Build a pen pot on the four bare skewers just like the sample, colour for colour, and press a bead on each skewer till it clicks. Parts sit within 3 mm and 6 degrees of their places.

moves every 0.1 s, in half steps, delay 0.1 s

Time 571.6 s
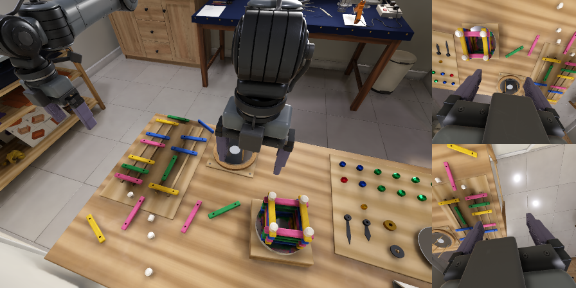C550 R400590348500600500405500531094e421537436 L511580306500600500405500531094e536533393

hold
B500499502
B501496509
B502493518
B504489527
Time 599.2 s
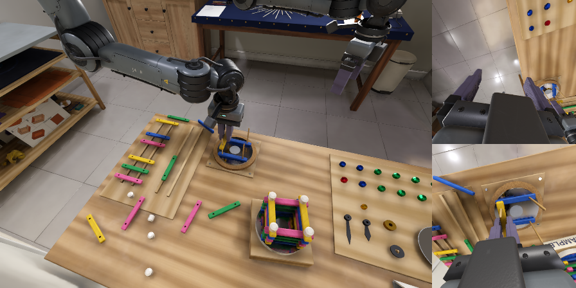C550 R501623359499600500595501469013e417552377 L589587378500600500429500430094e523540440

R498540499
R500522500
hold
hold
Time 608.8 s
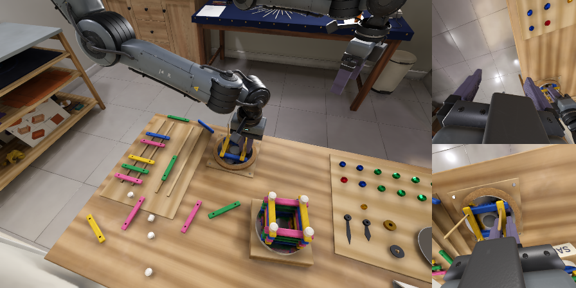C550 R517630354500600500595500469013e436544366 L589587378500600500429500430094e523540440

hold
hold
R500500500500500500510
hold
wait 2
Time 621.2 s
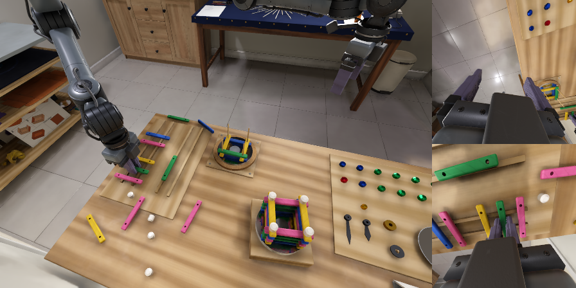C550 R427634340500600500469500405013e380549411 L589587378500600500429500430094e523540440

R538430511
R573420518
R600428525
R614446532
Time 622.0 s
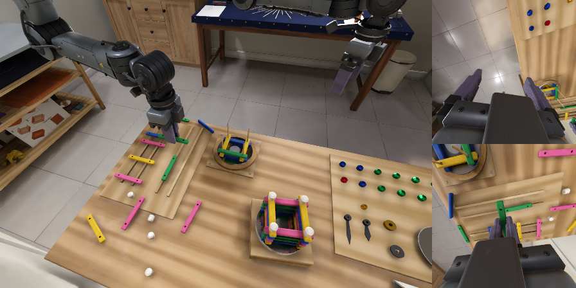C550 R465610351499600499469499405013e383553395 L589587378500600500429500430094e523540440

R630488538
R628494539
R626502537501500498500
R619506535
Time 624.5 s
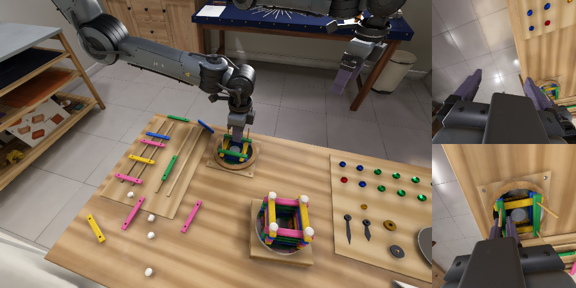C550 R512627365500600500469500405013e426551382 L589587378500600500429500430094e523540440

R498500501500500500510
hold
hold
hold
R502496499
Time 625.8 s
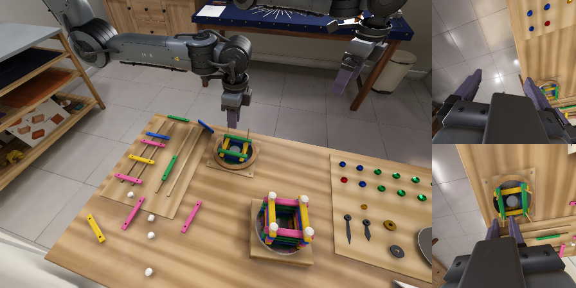C550 R505609365501600500469500405023e416553383 L589586378500600500429500430094e523540440

R379516503
R381528504
R383536504
R385542503
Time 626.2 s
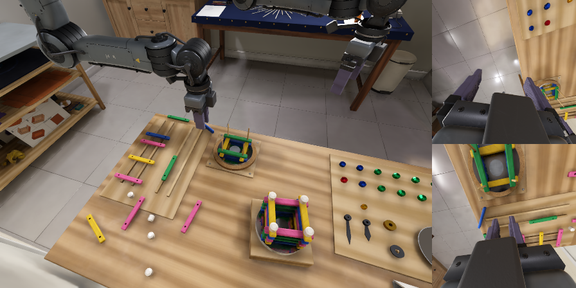C550 R480612365500600500469500405023e392554388 L588587378500600500429500430094e523540440

R387544503
R387544503
R389540504
R395532503
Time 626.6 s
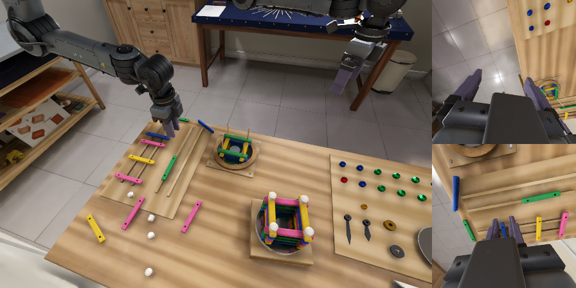C550 R454621366500600500469500405023e371549397 L589587378500600500429500430094e523540440

R420520502
R451510501
R479504499
R494502500
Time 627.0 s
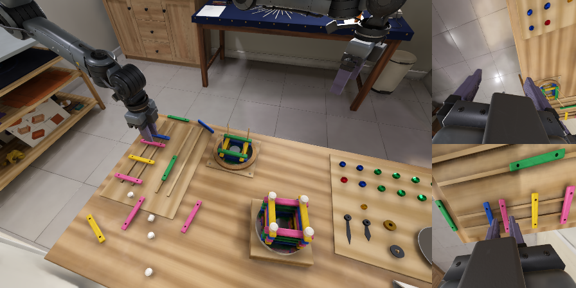C550 R437626367500600500469500405023e361542407 L588587378500600500429500430094e523540440

R498500501500498500500
R500500500
hold
hold
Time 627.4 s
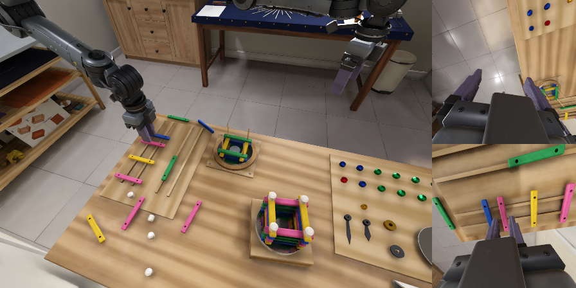C550 R436626367500600500469500405023e360542408 L589587378500600500429500430094e523540440

hold
R500516500
R500532500
R501538502
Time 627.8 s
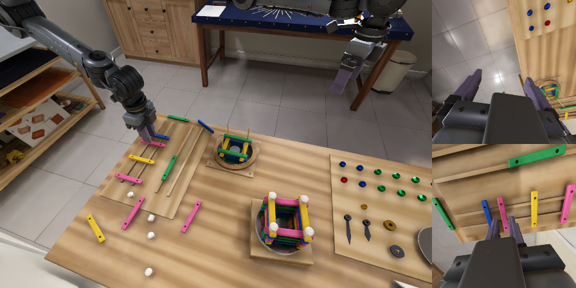C550 R436628367500600500469500405023e360542407 L589587378500600500429500430094e523540440

R501534502
R500520500
hold
hold
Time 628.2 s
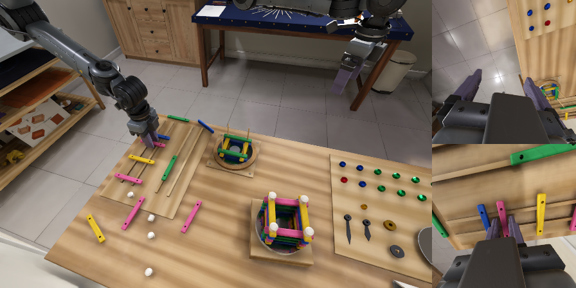C550 R436634367500600500470500405023e362544406 L589587378500600500429500430094e523540440

R500500500500500500487
hold
hold
hold
hold
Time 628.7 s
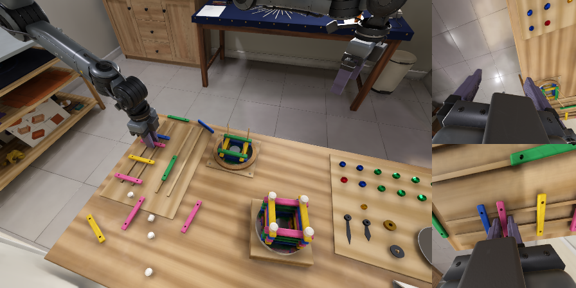C550 R436634367500600500470500405013e362544406 L589587378500600500429500430094e523540440

hold
hold
R500500500500500500497
R500500500500500500497
R500500500500500500497
R500500500500500500506
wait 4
R512488499500492500500
R528476497500482500500
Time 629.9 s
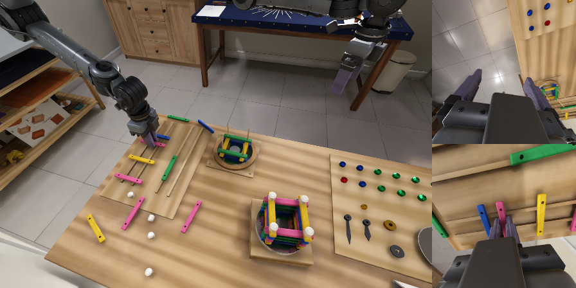C550 R436634367500600500470500405013e362544406 L589587378500600500429500430094e523540440

R552466493500466500500
R574458491500450500500
R586456488500442500500
R588460489500440500500
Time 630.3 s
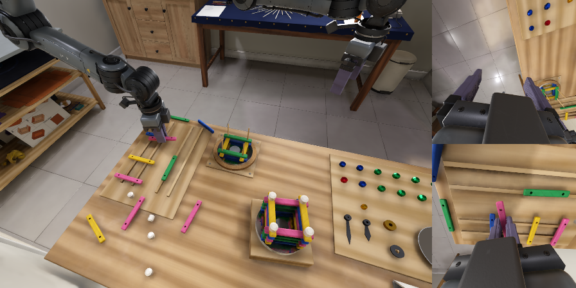C550 R449626365500600500500500400013e366547399 L589587378500600500429500430094e523540440

R589462491501438502500
R591462491500438500500
R590464489502440499500
R588468489502440499500
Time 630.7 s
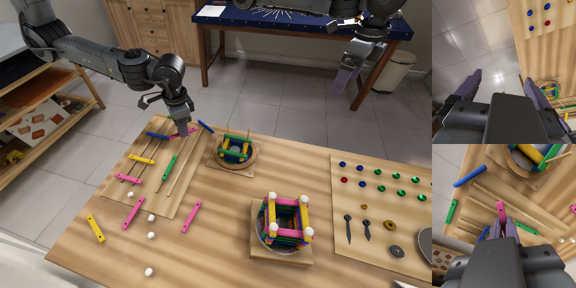C550 R469617363500600500547500412013e382553392 L589587378500600500429500430094e523540440

R590470489500438500500
R590470489500438500500
R588474489500440500500
R582482491500444500500
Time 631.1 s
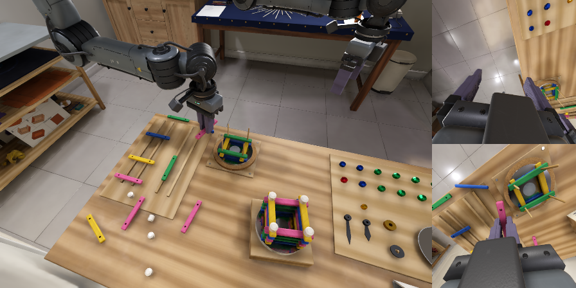C550 R489611360500600500582500443013e403555389 L589587378500600500429500430094e523540440

R562494492500458500500
R538506496499474498500
R516508498499488498500
hold
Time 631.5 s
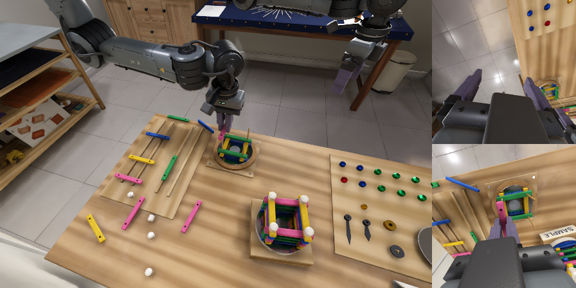C550 R501610359500600500595500468013e417553383 L589586378500600500429500430094e523540440

hold
hold
R499502502
R501508502
R500514500
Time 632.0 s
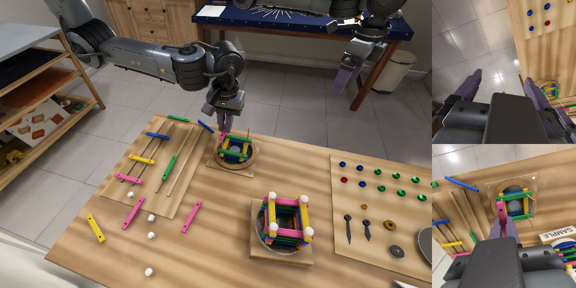C550 R501611359500600500595500468013e417553383 L589587378500600500429500430094e523540440

R499520498
R498524501
R501526502
R500538500
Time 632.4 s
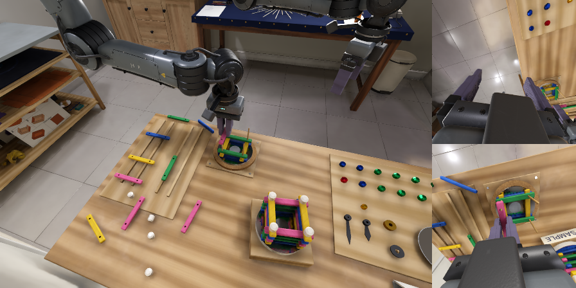C550 R501615359500600500595500468013e416553380 L589587378500600500429500430094e523540440

R499546498
R500540500
R501528502
R500514500
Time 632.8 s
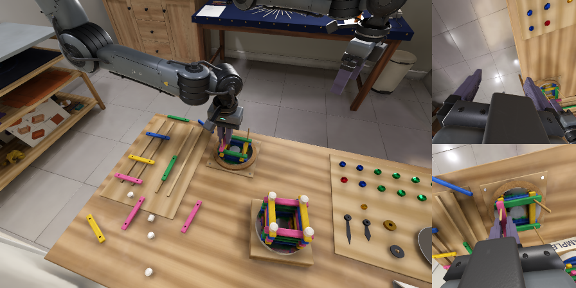C550 R501624359500600500595500468013e416552376 L589587378500600500429500430094e523540440

hold
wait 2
R501500502500500500510
hold
R500500500
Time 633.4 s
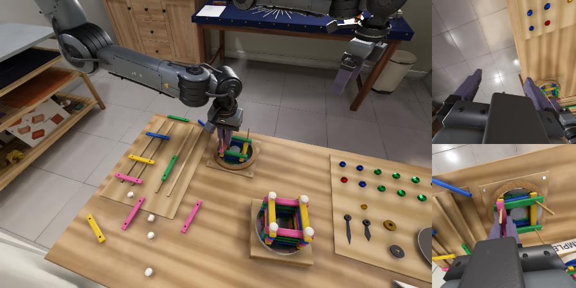C550 R501625359500600500595500468013e416552375 L589587378500600500429500430094e523540440

hold
hold
hold
R500490500
R500472500
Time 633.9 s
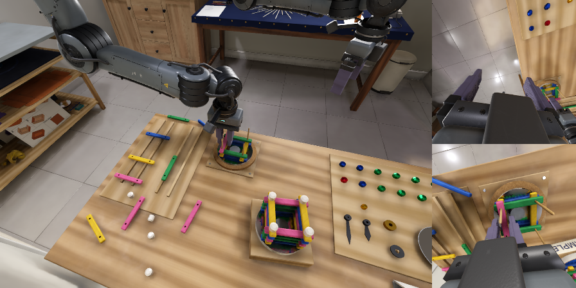C550 R501625359500600500595500468023e416552375 L589587378500600500429500430094e523540440

R502450499
R502430499
R491434482
R477456450501502502500
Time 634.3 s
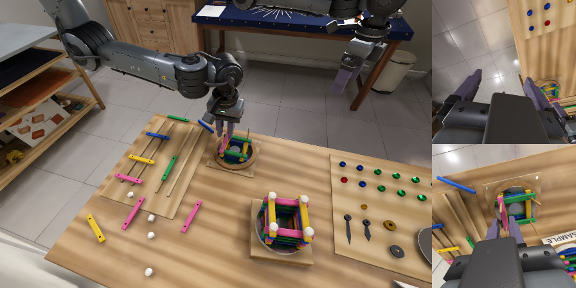C550 R501615359500600500595500468023e416553380 L589587378500600500429500430094e523540440

R465486420501506502500
R458510402500506500500
R454528396500506500500
R455542398500506500500
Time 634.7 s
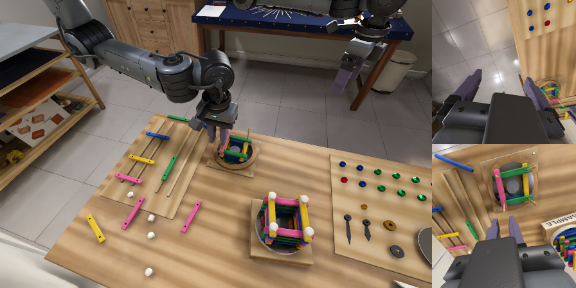C550 R494610343500600500594500465023e416553381 L589587378500600500429500430094e523540440

R458552402500506500500
R458556402498508501500
R458554404498508501500
R458548404500506500500
